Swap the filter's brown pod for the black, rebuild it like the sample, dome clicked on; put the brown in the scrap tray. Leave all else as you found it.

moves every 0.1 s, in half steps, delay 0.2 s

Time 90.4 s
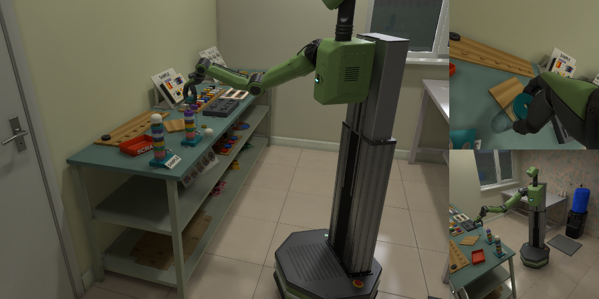C525 R454641711501600500435501576050t515514624i524579625m506578625r490542556e541611682

R500520500
hold
R502502499
hold
hold
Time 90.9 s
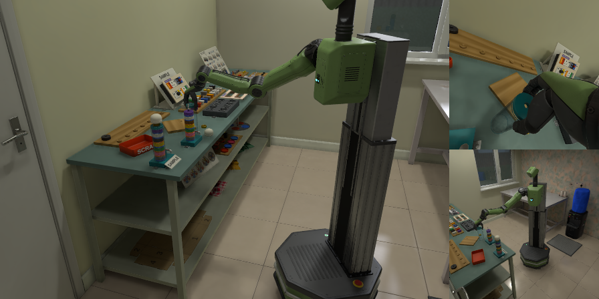C525 R454646712500600500435500576050t515514624i524579625m506578625r490542556e542613681

Rt500511499i500495500m500494499r500501500
R500500500t500504500i500498500m500498500r500501500
Rt500499500i500501500m500501500r500499500
Rt500498500i500502500m500502500r500499500
Rt500497500i500503500m500503500
R500498500t500496500i500504500m500504500
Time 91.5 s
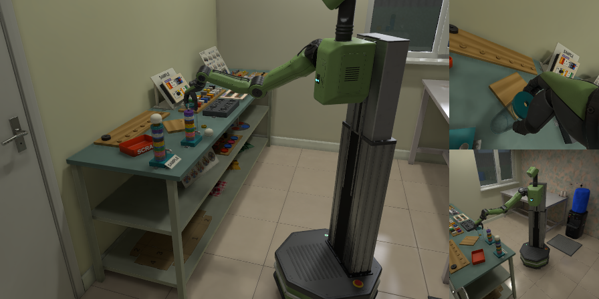C525 R454646712500600500435500576052t515512624i524580625m506579625r490543556e542613681

R499486498t500494500i500506500m500507500r500499504
R501470497t500496500r500498506
R500446488r500499508
R501430474500496500500
R499432449500488500500r500500504
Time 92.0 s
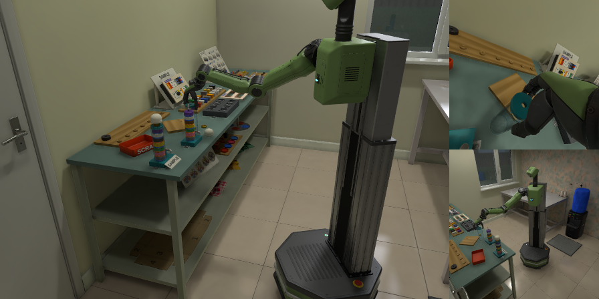C525 R454643711500600500435500576066t515506624i524587625m506587625r490540560e541612681

R499448426500482500500
R497462410500476500500
R497472406500474500500
R498480403500472500500
R498488408499474498500
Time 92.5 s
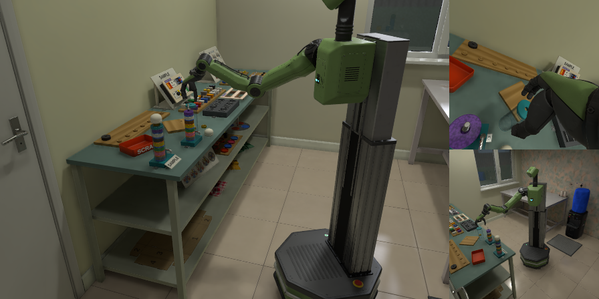C525 R454628694500600500424500565067t515506624i524587625m506587625r490540566e539613675

R499510426499478498500
R498528447500484500500
R498536473
R498532489
R499520498500500500500
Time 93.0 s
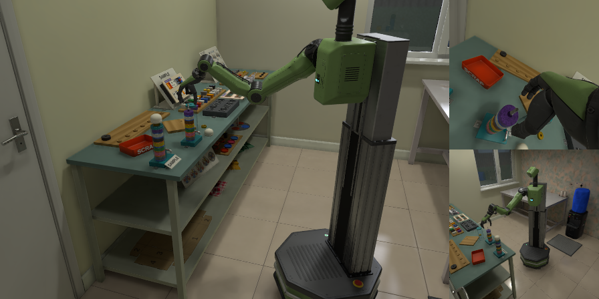C525 R454629676500600501413500550067t515506624i524587625m506587625r490540566e539617668

hold
hold
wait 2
R500512500500500500500t500505500i500494500m500495500
R499526498
R499534498t500505500m500495500
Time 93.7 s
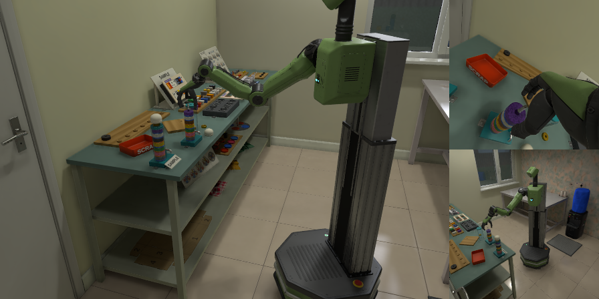C525 R453633675500600500413500549067t515506624i524587625m506587625r490540566e540619667

R500532500t500505500i500495500m500495500
R502520499t500504500i500495500m500495500
Rt500504500i500495500m500495500
Rt500504500i500495500m500495500
Rt500504500i500495500m500495500
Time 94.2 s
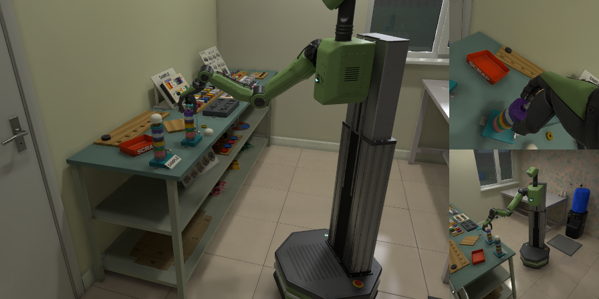C525 R453640675500600500413500549051t515513624i524579625m506580625r490540566e543622667

Rt500504500i500495500m500495500
Rt500501500i499500500m500499500
Rt500505499i499498499m500498499
Rt501510498i499496499m500496498r500500497
Rt501512498i500494499m500495498
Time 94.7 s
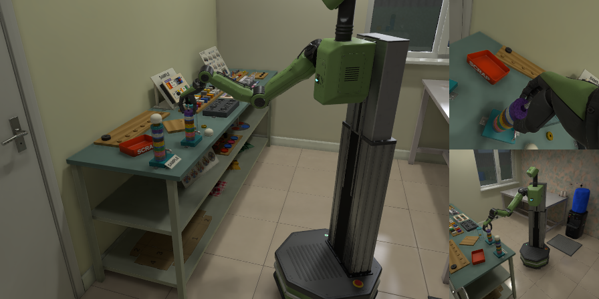C525 R453640675500600500413500549044t515515625i524575626m506575626r490540566e543622667

Rm500495499r500500497
Rt500511499i500493499m500494499r500500497
Ri499494499
Rr500500497
hold
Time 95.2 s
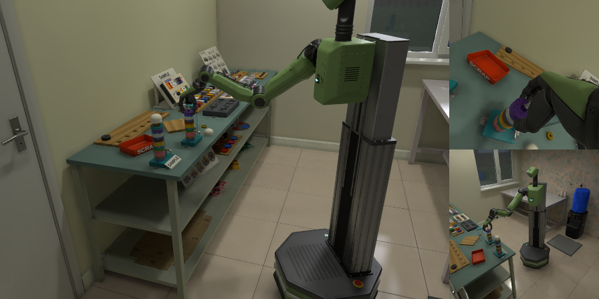C525 R453640675500600500413500549042t515517624i524574625m507574625r490540561e543622667

R499498498r500501497
hold
hold
Rr500501498
hold
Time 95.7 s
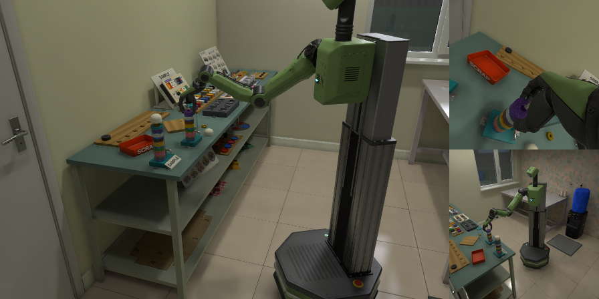C525 R453640675500600500413500549042t515517624i524574625m507574625r490541557e542622667

hold
R500484500
R500464500
R500438500
R500420500
R500414500
R505420504
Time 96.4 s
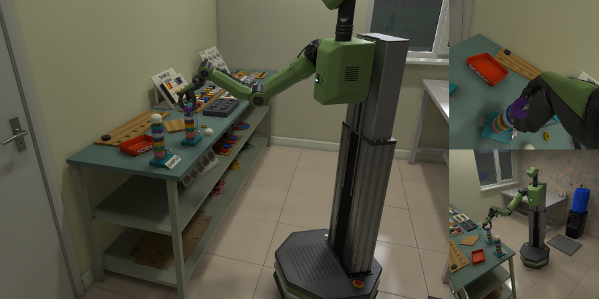C525 R453631675500600500413500549042t515517624i524574625m507574625r490542556e539617667

R515444521500508500500
R525474541500518500500
R535506558499526498500
R544524569500534500500
R549538573500538500500
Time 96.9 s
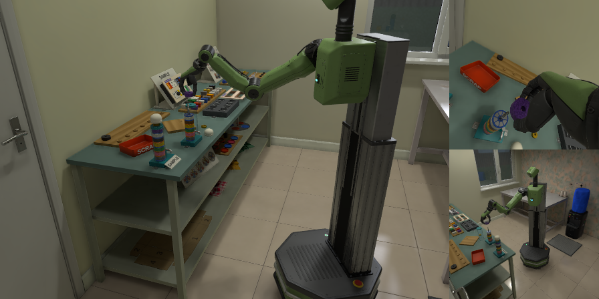C525 R456617679500600500416500554042t515517624i524574625m507574625r490542556e536612670

R548542571500538500500
R544548569500538500500
R542554566500538500500
R541564564499538498500
R540574562501536497500
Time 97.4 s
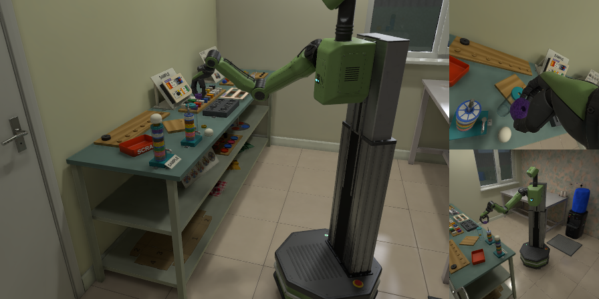C525 R468626697499600500438500579042t515517624i524574625m507574625r490542556e546617682

R537586557502532499500
R532592549500526500500
R527598540500518500500
R521602531500510500500
R518606522500498500500
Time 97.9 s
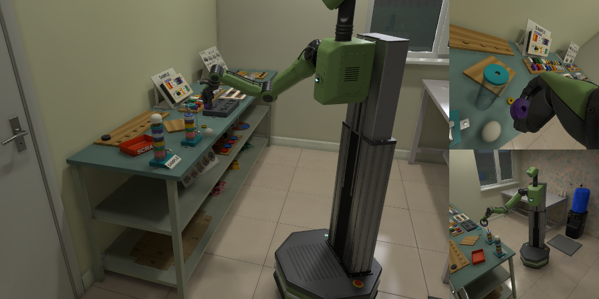C525 R477647713500600500465500594042t515517624i524574625m507574625r490542556e557622690

R511606514500490500500
R507592508500486500500
R504570502501484502500
R502544499501488502500
R499522498500494500500
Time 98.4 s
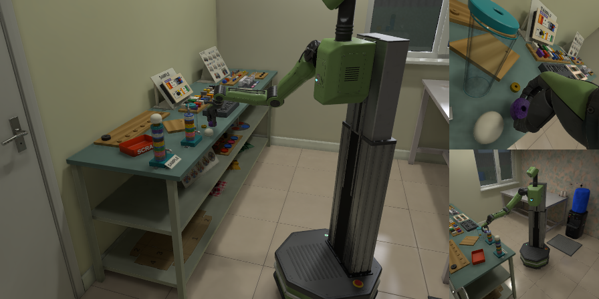C525 R481674718501600500463501593042t515517624i524574625m507574625r490542556e565628689

R499508498
hold
hold
hold
Rt500506500i500497500m500497500r500501500
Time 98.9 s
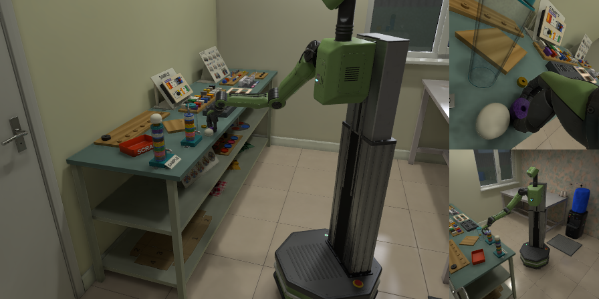C525 R481681718500600500458500591043t515516625i524574625m507575626r490543556e566630688

R500498500t500501500i500499500m500499500r500500499
Rt500499500i500502500m500502500r500499500
R500496500t500497500i500503500m500503500r500499500
R500484500500504500500t500496500i500504500m500504500
R499468498500508500500t500493500i500508500m500508500r500500503
R497442488501508502500t500492500i500510500m500510500r500499505
R496420474500506500500r500499505
R494410459500502500500r500499506
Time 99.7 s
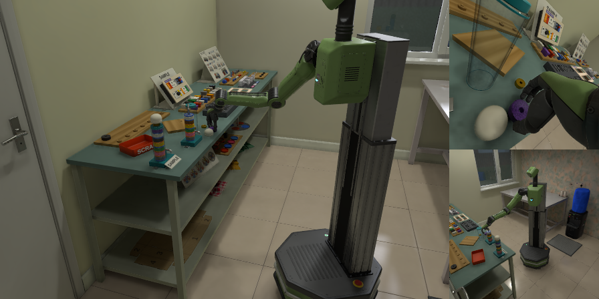C525 R481676718500600500461500592056t515510625i524581625m507581626r490541557e566629689

R492408451500496500500i500502500r500500505
R490410448500488500500r500500504
R487410447499484498500
R483412445499480498500r500500501
R479416442500476500500r500500501
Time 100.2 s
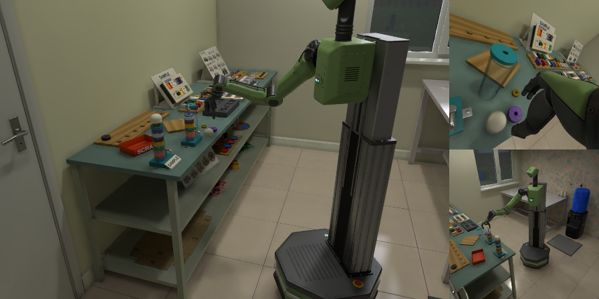C525 R479652707500600500458499591066t515506625i524587625m507587626r490540565e560626688

R475418440500470500500
R468424440500468500500
R461436439500466500500
R453452442500464500500
R444472445500464500500
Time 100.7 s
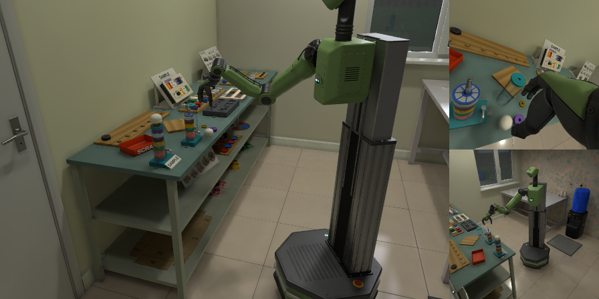C525 R474632693500600500439500579067t515506625i524587625m507587626r490540566e552623683

R435488446500466500500
R434504449500468500500
R442516454500472500500
R462540469500482500500
R482560485
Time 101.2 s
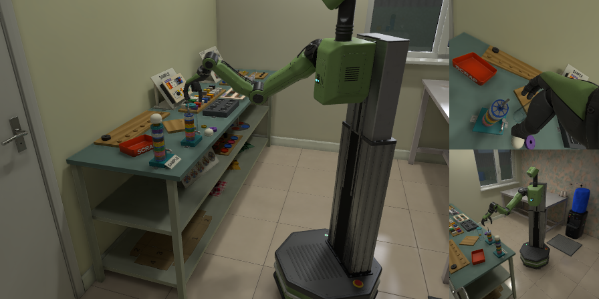C525 R459626679500600500417500556067t515506625i524587625m507587626r490540566e541618671

R495560496499498503500
R497542499
R500520500
R501506497500500500500
R502500499
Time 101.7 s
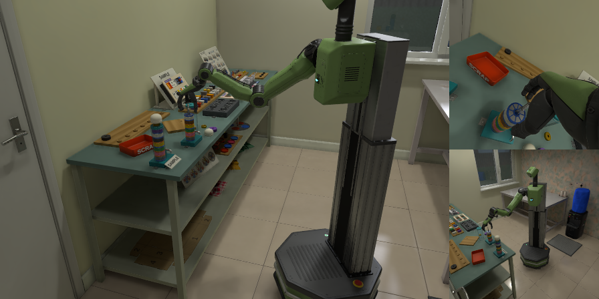C525 R453638675500600500413500549067t515506625i524587625m507587626r490540566e542621667

hold
R500502500t500503500i500495500m500496500
R500514500t500504500m500495500
R502526499i500495500m500495500
R501532497500498500500t500504500i500495500m500495500
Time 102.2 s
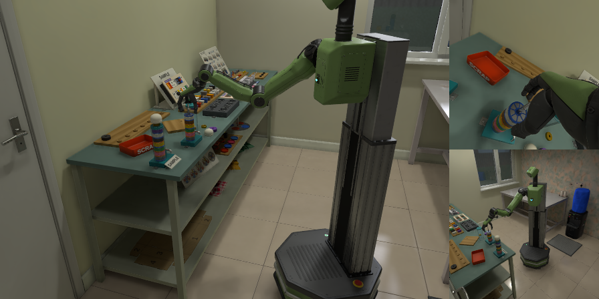C525 R453639675500600500413500549063t515507625i524585625m507585626r490540566e542621667

R501530497t500504500i500495500m500494500
R500518500t500504500i500495500m500494500
R500506500t500504500i500495500m500494500
Rt500504500i500495500m500494500
Rt500504500i500495500m500494500
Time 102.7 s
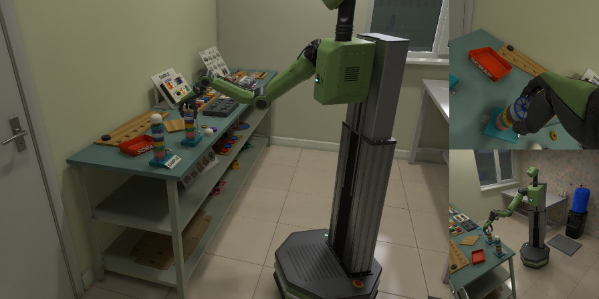C525 R453646675500600500412500548048t515513625i524577625m507576626r490540566e544624667

Rt500505500i500495500m500500499
Rt500501500i500499500m500498499
Rt500505499i499498499m500496498r500500499
Rt501509498i499496499m500493498r500500497
Rt501512498i499494499m499492498
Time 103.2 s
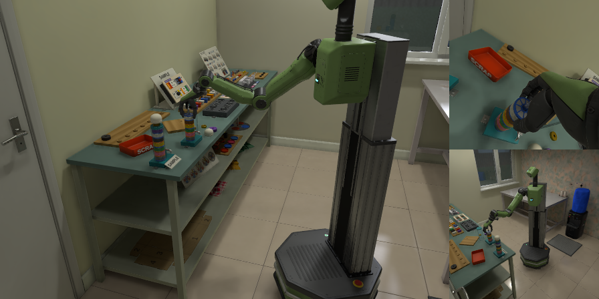C525 R453646675500600500412500548044t515516625i524574626m507575626r490540566e544624667

Rr500500497
R502490499i499494499r500500497
R502484499
R502486499m500492498r500500497
Rr500501497
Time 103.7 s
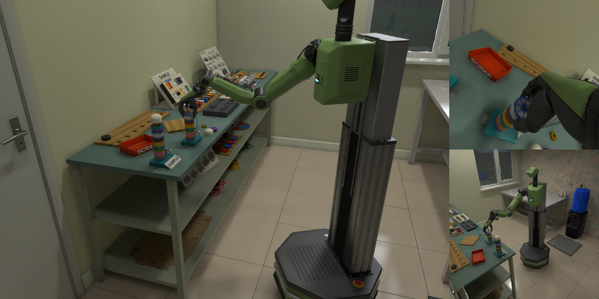C525 R453645675500600500412500548042t515517624i524574625m506574625r490540562e544624667

hold
Rr500501497
R502494499
R502482499
R502466499500502500500t499511499r500501499
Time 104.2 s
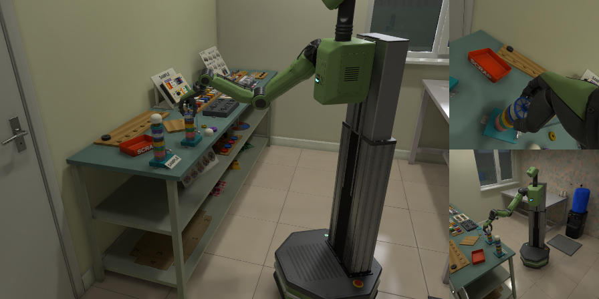C525 R453644675500600500412500548042t515517624i523574625m506574625r490542557e544623667

R502444499
R502426499
R502416499
R501418502
R508430516500506500500
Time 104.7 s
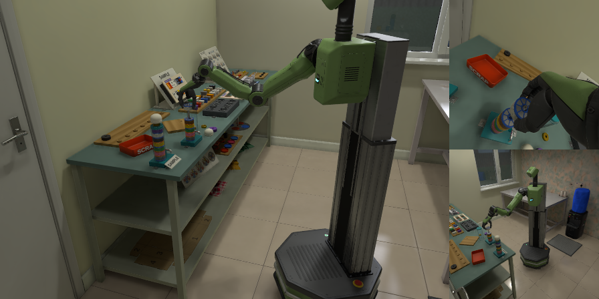C525 R453629674500600500413500549042t514517625i523573625m506574625r490543556e539617667

R518450534500512500500
R529480552500522500500
R539506568499530498500
R542530573499536498500
R541542571500536500500
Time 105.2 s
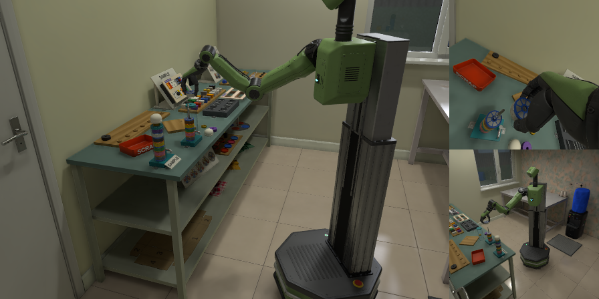C525 R458618683500600500419500559042t514516625i523573625m506574625r490543556e537613671

R540554569500536500500
R539562568500536500500
R538568566500534500500
R537572564502534499500
R537576564500534500500
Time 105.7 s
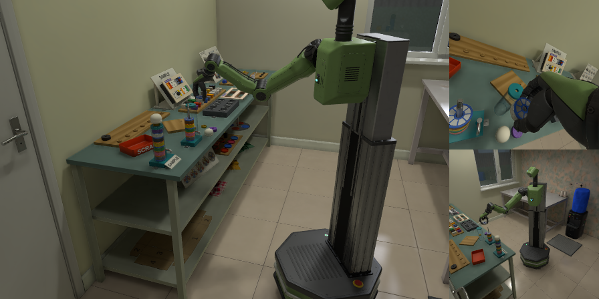C525 R468632701500600500443500582042t514516625i523573625m506574625r490543556e547618683

R535578561500532500500
R535580558500530500500
R534580559502528499500m500494499
R534580559502526499500
R534578559500524500500
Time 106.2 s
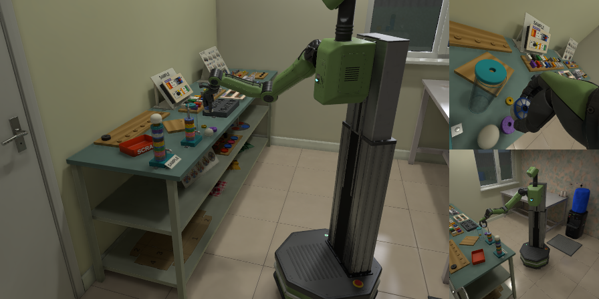C525 R477652717500600500469500595042t514516625i523573625m506574625r490543556e557622690

R534578556500522500500
R531576551500516500500
R522568536501504502500
R512556516501494502500
R505538504500492500500
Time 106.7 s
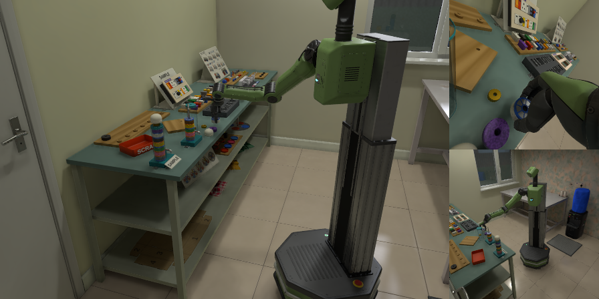C525 R486673732500600500487500599042t514516625i523573625m506574626r490543556e562624693

R503520501500494500500
R500506500
hold
hold
Rt501509499i500496500m500495499
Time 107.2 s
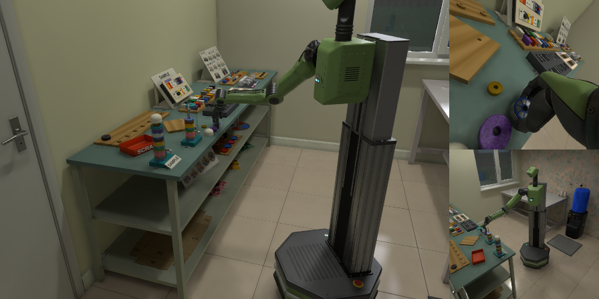C525 R486680734500600500483500598042t514516625i523573625m506574626r490543556e564625692

Rt500503500i500499500m500498500
R500498500t500499500i500501500m500501500
Rt500498500i500502500m500502500
Rt500497500i500503500m500504500
R500496500500502500500t500496500i500504500m500504500
R500484500500506500500t500489500i500512500m500512500r500498504
R498466497500508500500t501491500i500513500m500512500r500499505
R490440483r500500506
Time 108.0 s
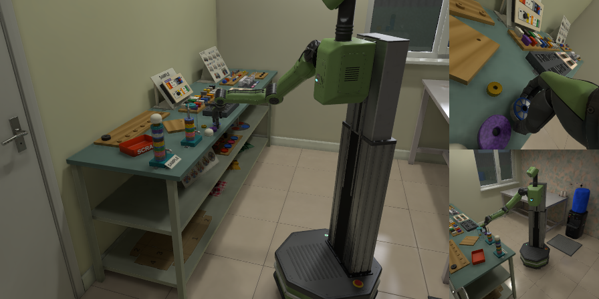C525 R486680734500600500484500599051t514512625i524577625m506579626r490543556e564625692

R482420466500500500500r500499506
R475412454500492500500m500501499r500499505
R470410446500482500500
R466412441500476500500
R465416439499472498500
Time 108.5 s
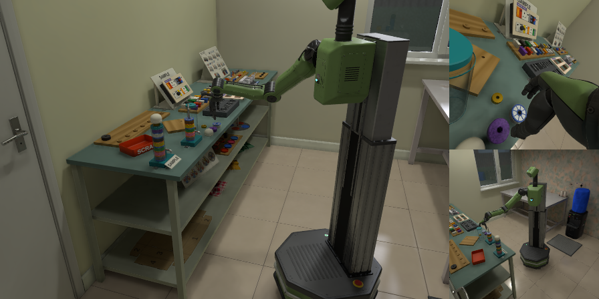C525 R482662726500600500483500599070t515504625i524589625m506589625r490540565e561623693

R463418438499468498500
R462420437500466500500
R461424435500464500500
R460430431500464500500
R459438432500462500500
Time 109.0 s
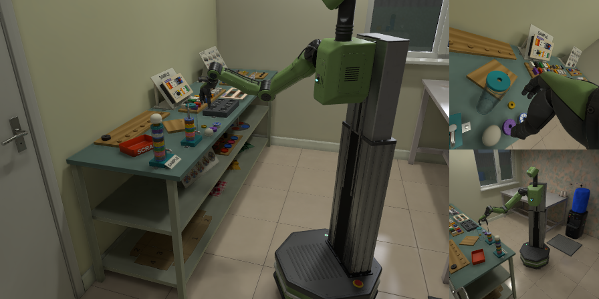C525 R473639710500600500456500590070t515504625i524589625m506589625r490540566e554620689

R459450429500462500500
R458464427500464500500
R457478425500464500500
R455492422500464500500
R453502423500464500500
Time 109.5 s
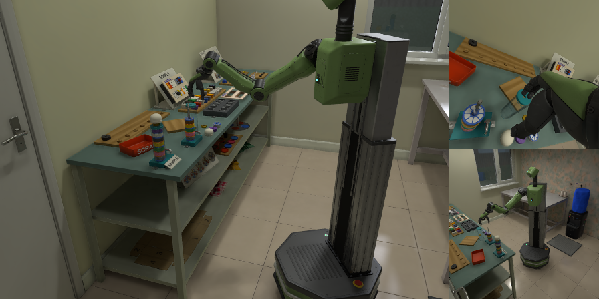C525 R461626690500600500426500567070t515504625i524589625m506590625r490541566e542616677

R462520437500472500500
R474540453498482501500
R487564475498490501500
R495578491
R499568498
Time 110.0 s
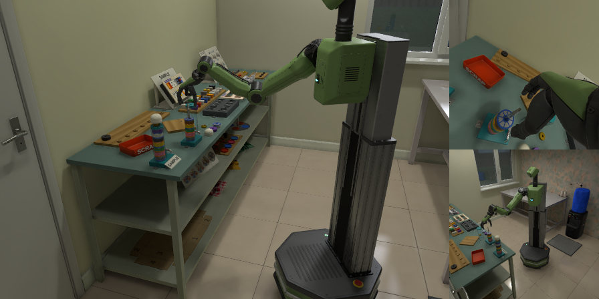C525 R453633675500600500413500549070t515504625i524589625m506590625r490541566e540618667

R499546498
R501522497
R502508499
hold
hold
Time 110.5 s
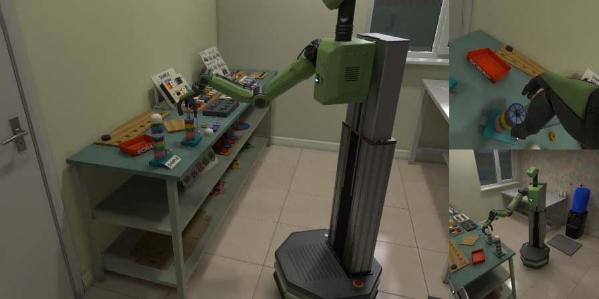C525 R453644675500600500413500549070t515504625i524589625m506590625r490540566e543622667

R500512500500498500500t500504500i500495500m500495500
R500526500
R502534499500498500500i500495500m500495500
R500530500t500503500i500495500m500495500
R500520500t500504500i500495500m500495500
Ri500495500m500495500
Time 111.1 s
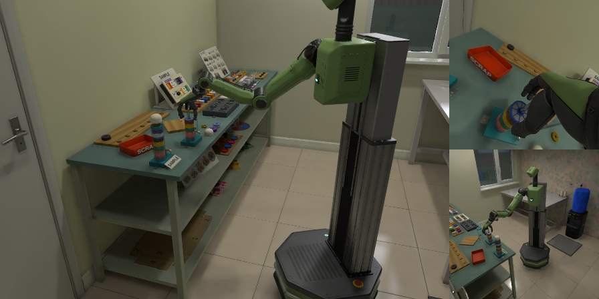C525 R453649675500600500412500548062t515507625i524584625m506585625r490541566e544624667

Rt500504500i500495500m500495500
Rt500504500i500495500m500495500
Rt500504500i500495500m500495500
Rt500504500i500495500m500495500
Rt500504500i500495500m500495500
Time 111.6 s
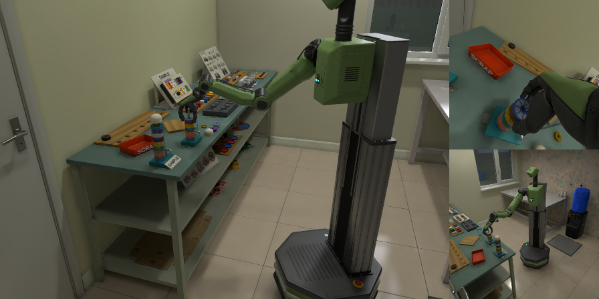C525 R453651675500600500412500548050t515512625i524577625m506577625r490541566e545625667

Rt500499500i500495500m500495500
Rt500503500i500499500m500499500
Rt500509499i500498499m500499499r500500499
Rt501515498i499497499m500498499r500500497
Ri499495499m500496499
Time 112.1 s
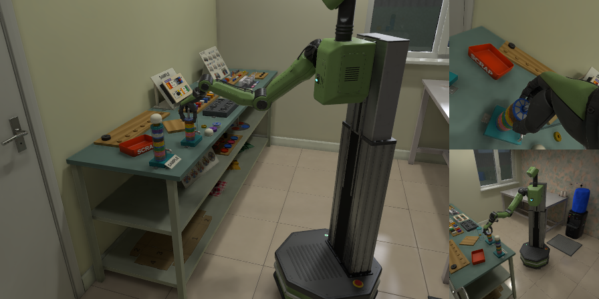C525 R453651675500600500412500547044t515512625i524571626m506572625r490541566e545625667

Rt501513498i499493499m500493498r500500497
R500498500r500500497
R500492500
R500484500r500500497
R500486500
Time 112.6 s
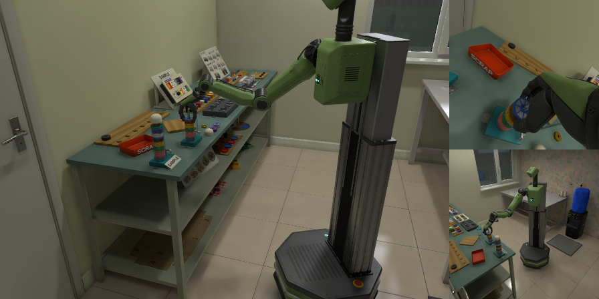C525 R453651675500600500412500547042t515516624i524572625m506573625r490541562e545625667

Rm500494499r500501497
hold
hold
R500488500r500501498
R500472500
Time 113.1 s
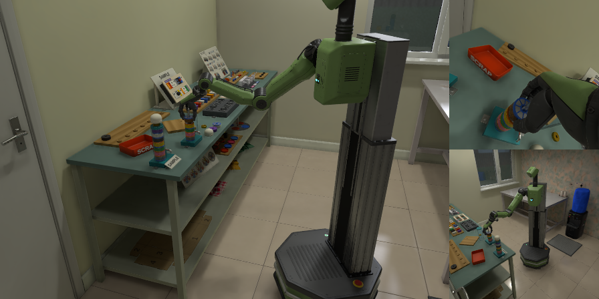C525 R453649675500600500412500548042t515515624i524572625m506572625r490541558e545624667

R500452500500502500500
R500436500
R500426500
R500424500
R500426500
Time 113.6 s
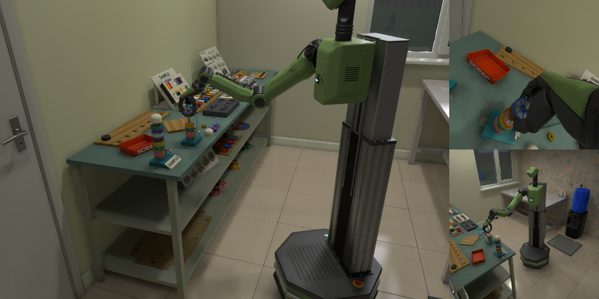C525 R453640675500600500413500548042t515515624i524572625m506572625r490542556e542621667

R500430500
R500444500
R500464500
R502484499
R500494500
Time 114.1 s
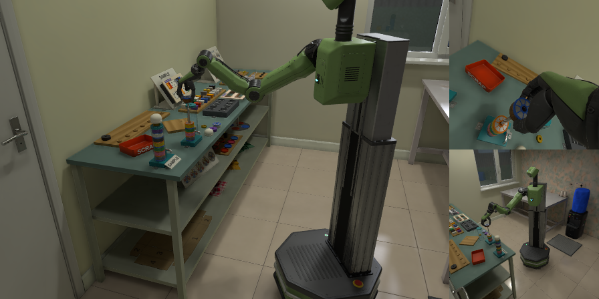C525 R453621675500600500413500548042t515515624i524572625m506572625r490542556e536613667

hold
hold
hold
B505500500
B513500499
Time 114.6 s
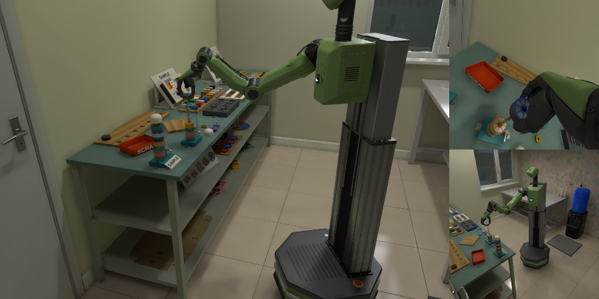C525 R453619675500600500413500548042t515515624i524572625m506572625r490542556e535612667

B523500498
R495504499 B532500497
B540500497
B548500496
B555500495
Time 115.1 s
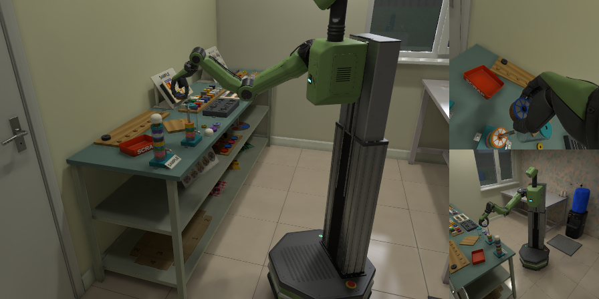C525 R443619674500600500413500549042t515515624i524572625m506572625r490542556e527612666

B560500494
B565500494
B568499494
B571499493
B571499495
